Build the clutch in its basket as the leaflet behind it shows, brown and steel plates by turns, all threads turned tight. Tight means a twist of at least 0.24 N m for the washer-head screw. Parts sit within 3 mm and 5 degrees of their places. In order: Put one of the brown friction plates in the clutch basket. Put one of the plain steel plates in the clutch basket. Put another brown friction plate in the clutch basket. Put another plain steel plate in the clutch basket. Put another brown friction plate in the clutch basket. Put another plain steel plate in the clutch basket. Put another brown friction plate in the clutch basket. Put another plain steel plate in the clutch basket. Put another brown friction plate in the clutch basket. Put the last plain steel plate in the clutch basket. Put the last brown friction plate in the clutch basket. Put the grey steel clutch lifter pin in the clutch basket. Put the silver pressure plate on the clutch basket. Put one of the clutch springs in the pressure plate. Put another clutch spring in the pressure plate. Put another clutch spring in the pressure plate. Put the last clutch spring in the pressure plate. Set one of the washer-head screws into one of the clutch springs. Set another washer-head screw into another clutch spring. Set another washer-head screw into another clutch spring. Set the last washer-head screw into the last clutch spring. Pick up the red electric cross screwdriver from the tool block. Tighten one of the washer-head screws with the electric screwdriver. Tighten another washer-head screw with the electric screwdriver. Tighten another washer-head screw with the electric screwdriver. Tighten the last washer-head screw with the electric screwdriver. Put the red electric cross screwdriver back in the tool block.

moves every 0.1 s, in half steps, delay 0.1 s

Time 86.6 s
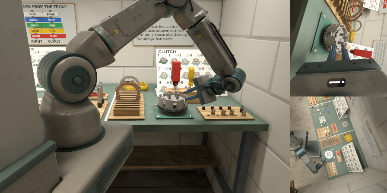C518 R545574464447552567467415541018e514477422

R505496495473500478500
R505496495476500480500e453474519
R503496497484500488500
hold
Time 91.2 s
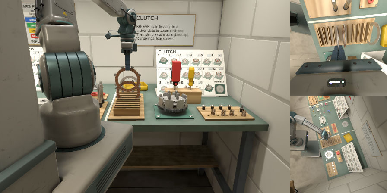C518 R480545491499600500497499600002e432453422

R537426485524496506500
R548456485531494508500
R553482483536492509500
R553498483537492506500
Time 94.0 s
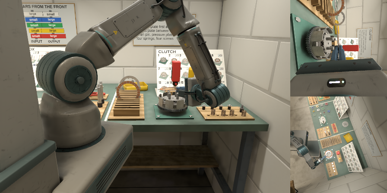C518 R537568469460517590493402516002e515483427

R503536497e530520481
R505538496
R501528498
R500514500
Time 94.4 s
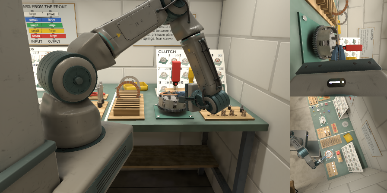C518 R538575468460517590493401516002e520487424

hold
hold
hold
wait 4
R498500501500500500510
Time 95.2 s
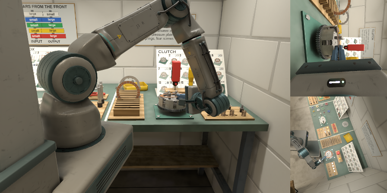C518 R538576468461517590493402516002e520488425

R498500501500500500506
hold
hold
hold
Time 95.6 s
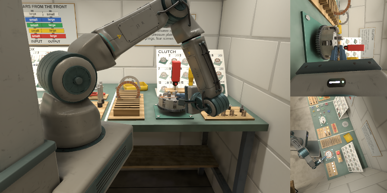C518 R538576468461517590493402516006e520488425

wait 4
R502500499
hold
hold
hold
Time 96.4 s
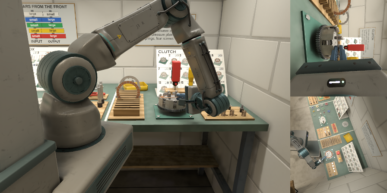C518 R538576468461517590493402516006e520488425

R510494476
R517492458498500501512e515492473
R517492464488500495500e500474477
R509504481474500489500
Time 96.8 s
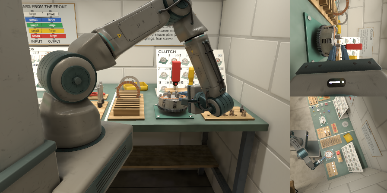C518 R540574463461521590492402519018e521485421

R506500490469500486500
R501496498469500486500
R501496498467500486500
R501496498467500486500
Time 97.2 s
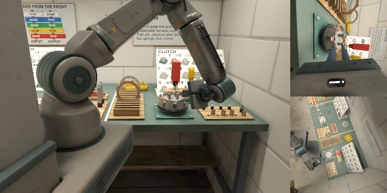C518 R541574461464544582482410541018e512476423

R501496496469500486500
R503496495469500486500
R505496495469500486500
R503494495471500487500
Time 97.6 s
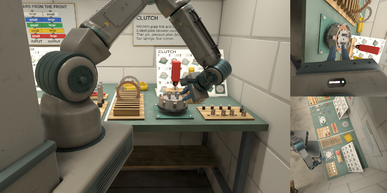C518 R542574460469566569473425560018e501468425

R501496496483500492500
hold
hold
R501500502500500500500
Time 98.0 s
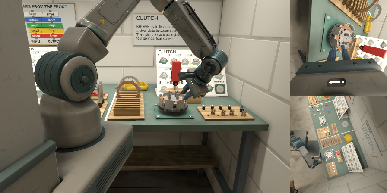C518 R542573460472572564471430566018e498466426

R495496505498502501500
R477476529491504498500
R455454554484508496500e419458506
R439448571482510495500e402454505
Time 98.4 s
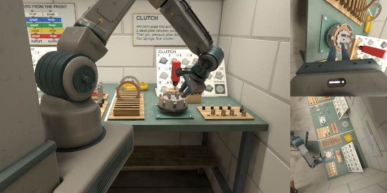C518 R537568466474576560472435571018e489462427

R438456574480510495500e405462502
R438468576478510496500
R435478580478510496500
R433488581478512494500
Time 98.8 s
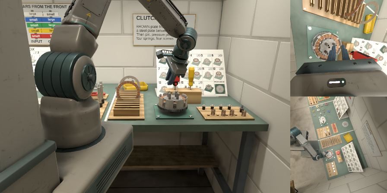C518 R522560484482586547476450583018e470456428

R433496581478512494500
R431500582476512494500e425522538
R431502582476512496500e428532545
R431502582478512496500e430540547
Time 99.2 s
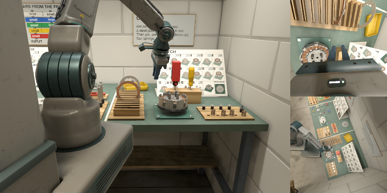C518 R509560499489593534481464592018e454459435

R433502579478512494500
R433500579478512494500
R431500582478512494500
R431500582478512496500
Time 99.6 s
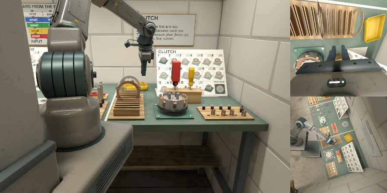C518 R494561517495598518488481597018e441471445

R433500579478512496500
R433500579478512494500
R436500574479510493500
R459502547487506497500
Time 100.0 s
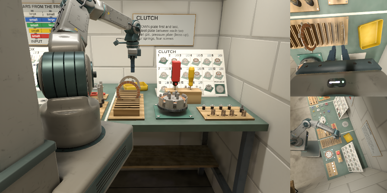C518 R480561533500600502496498600018e439487455

R486500516
hold
hold
R501518502e493512504
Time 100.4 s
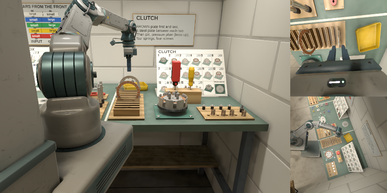C518 R478561536500600499497500600018e440490457

R502536501501500502500
R502548499501500502500
R504542499
R502526499501502502500
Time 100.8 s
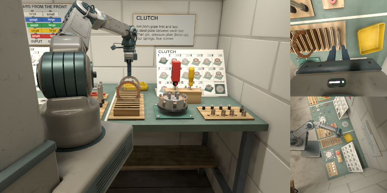C518 R478569535499600500497500600018e439494458

hold
hold
hold
hold
hold
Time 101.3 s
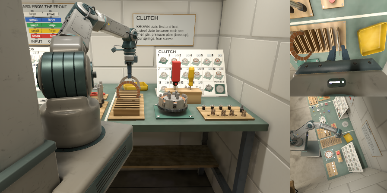C518 R479571536498600500498500600018e439494458

R500500500500500500482
hold
hold
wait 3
R500454500
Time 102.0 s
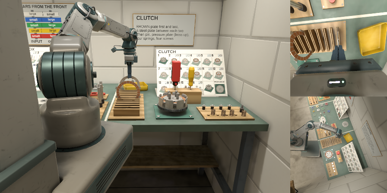C518 R478571536498600500498500600001e439494459

R499406498
R501382496502500499500
R505388495502498501500
R517400485509496504500e506448471
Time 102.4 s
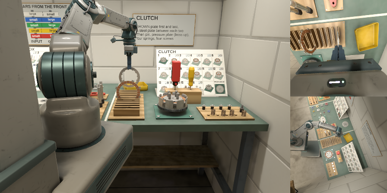C518 R478552535498600501497499600001e442485455

R533416468519494507500
R543452455526490511500
R554494448530486512500
R557522444534486511500
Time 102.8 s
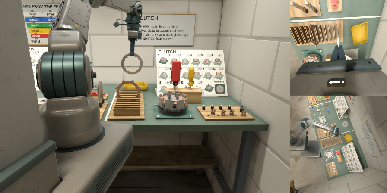C518 R486538528492598515492484598001e443470444

R555530443534486511500
R555532443534486511500e544454457
R557532444532486512500e555466466
R557530443532486512500e565474471
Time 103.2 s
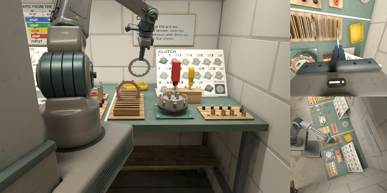C518 R498544516481590539485458590001e452459434

R557528443535486513500e572484476
R557530443535486513500e577496485
R554530441534484511500e579508492
R554528441534484511500e581518500
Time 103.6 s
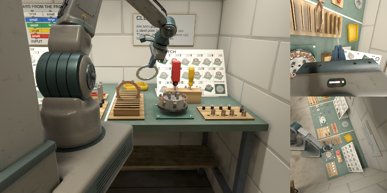C518 R510551504468575557482436574001e468457430

R556528441534486511500
R556528441534486511500
R556528439534486511500
R556528439532486512500
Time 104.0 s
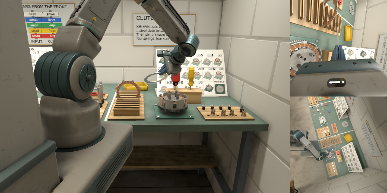C518 R522557491456556571481418553001e488465431

R555528437533484514500
R555528437535484513500e602574492
R555528437532486512500e604574477
R548534443530488510500e604568454
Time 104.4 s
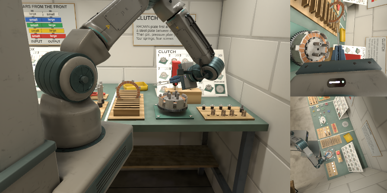C518 R534563478444532576485405529001e510480429

R540536451526490509500e594562444
R525526472514494506500e556540463
R508508492
hold
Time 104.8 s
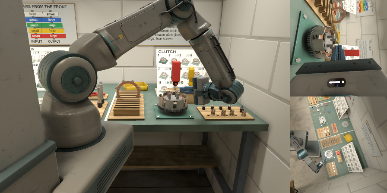C518 R541568470438517577489401513001e523488421

hold
hold
hold
hold
R498500501
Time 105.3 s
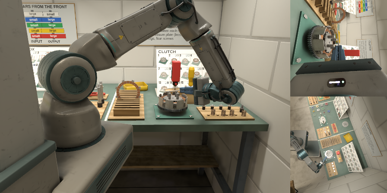C518 R541568470438517577489402514001e523488421

hold
hold
hold
R502514499502500499500e511508489
R503528497e523516479
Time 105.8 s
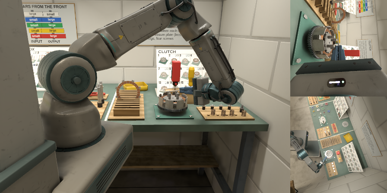C518 R541569470438517577489402514001e523489421

R505534495
R503530495
R499518498
R500508500
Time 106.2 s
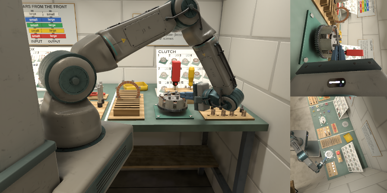C518 R541575469438517577489401513001e527493419

hold
R501500502
R501500502500502500510
R501500502500502500507
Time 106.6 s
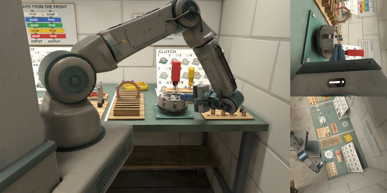C518 R541576469438517577489401513006e527493419

hold
hold
hold
hold
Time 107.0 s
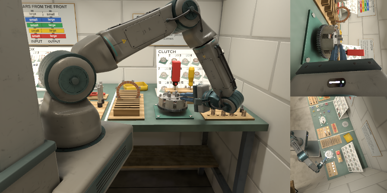C518 R541576469439517577489401513006e527493419

hold
R515496481
R528492465498500499512e515496471
R522492469489500491500
R517504479478502481500
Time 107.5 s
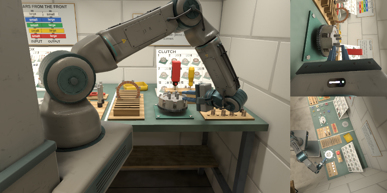C518 R545574465439521576487402516018e528491416

R507498494474500480500
R500496500473500478500
R500496500473500478500
R500496500473500478500
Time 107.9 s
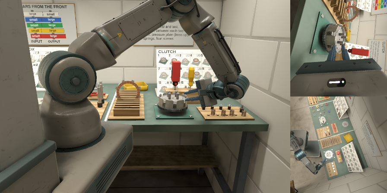C518 R546574464444544570472410534018e520481418

R502496499473500478500
R503496497473500478500
R503496497473500478500
R501496498476500480500
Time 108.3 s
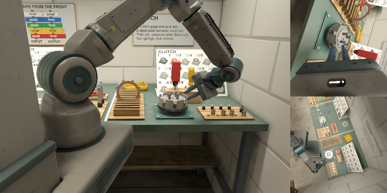C518 R546573463453565559459424551018e510473422

R499496498486500487500
hold
hold
hold
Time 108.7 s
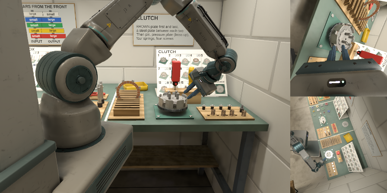C518 R546573463456571555455430555018e507471423

R464488520489510497500
R428476541477520492500
R407468553472524489500e382434516
R410472550472524489500e382444510
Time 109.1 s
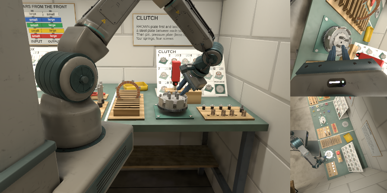C518 R534569470466580549459440569018e491461425

R416474549472524489500
R414474547472524489500
R412476548471524492500
R410480548471524492500
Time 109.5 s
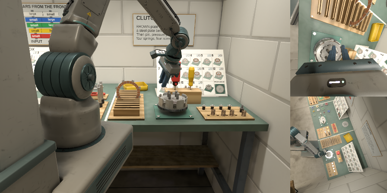C518 R515563480480591535469460586018e468453424

R412486548472524489500
R409488546472524489500e402510521
R409492546471524492500
R410494548471524492500
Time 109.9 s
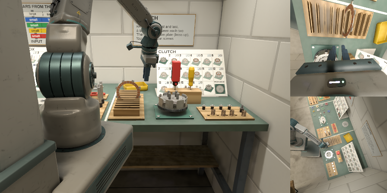C518 R496561490492598517483481597018e448454428

R411494546472524489500
R416494542474522489500
R445496526484514494500
R482500509
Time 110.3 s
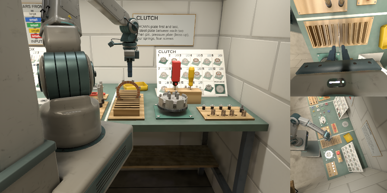C518 R479560498500600500496500600018e433461433

R502500499500502500500
hold
hold
R500518500501500502500
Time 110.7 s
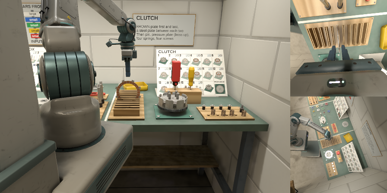C518 R479560498501600500497500600018e432461434

R500536500e499516517
R498544501499500502500e496522522
R498540501
R500524500
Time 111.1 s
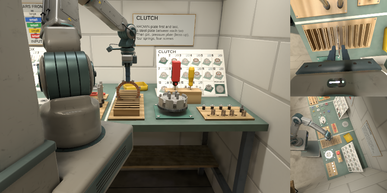C518 R479568498499600500497500600018e432465437

R500510500
hold
hold
R500498500500500500482
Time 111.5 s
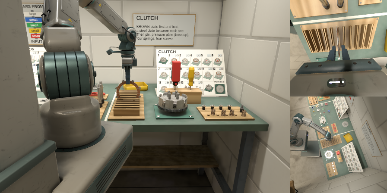C518 R479569498499600500497500600018e432466438

hold
hold
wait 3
R500456500
R503414497502500501500
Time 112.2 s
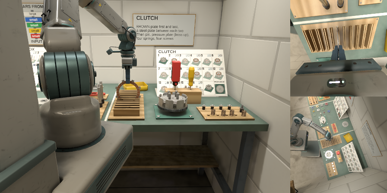C518 R479569498499600499497501600002e432464437

R516404491511498503500
R531426485520496505500
R544462479526494505500
R550494478533492507500
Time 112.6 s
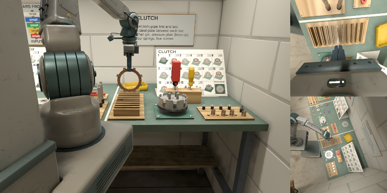C518 R483551497497599510495490599002e438453425

R552508477535492507500
R554508477535492507500
R551508475536492509500
R551508475536492509500e562486476
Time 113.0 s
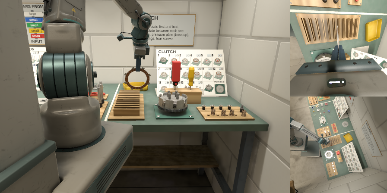C518 R494552491490593535491465593002e452447416

R553508475536490509500
R551510475535490507500
R553512475535490507500
R551512475535492507500
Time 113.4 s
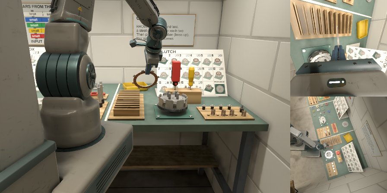C518 R507554485481579559488439578002e465447415

R551514475535492507500
R553516473535490507500
R555518472537490506500
R553520473536492509500
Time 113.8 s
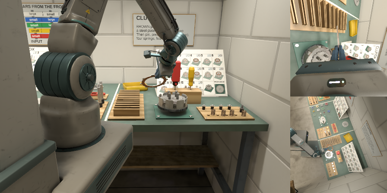C518 R517557480474562574488422561002e481454420

R552522471536492509500
R552522471535492507500e591568522
R552520471535492507500
R550522471534492509500
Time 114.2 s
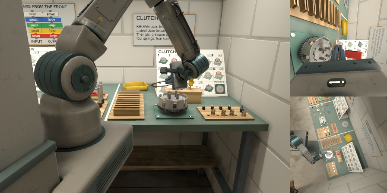C518 R528562474467539586490408538002e501467425

R546528472531492508500
R539532475526492505500
R521522486516496504500
hold
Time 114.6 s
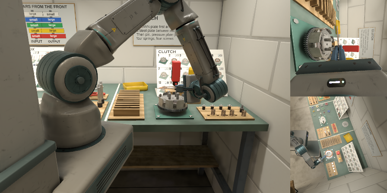C518 R538568469460518590493402517002e516482424

hold
hold
R500514500
R500530500
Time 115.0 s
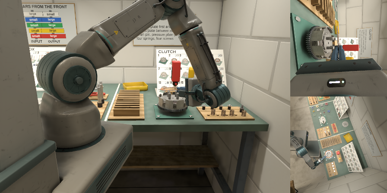C518 R538568469460517590494401516002e517482424

R500538500
R499534498
R499520498
R500510500499500498500
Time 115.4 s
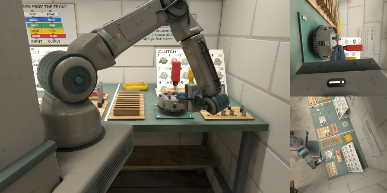C518 R538575468460516590494401515002e520488425

hold
hold
R499500502498500501510
R499500502498500501506
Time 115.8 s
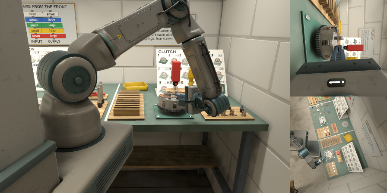C518 R538576468460517590493401515005e520488425

hold
R499502502500500500500
hold
hold
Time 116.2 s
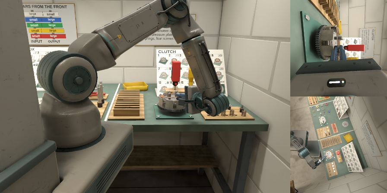C518 R538576469460517590493401516006e519488425

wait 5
R501500498
hold
hold
hold
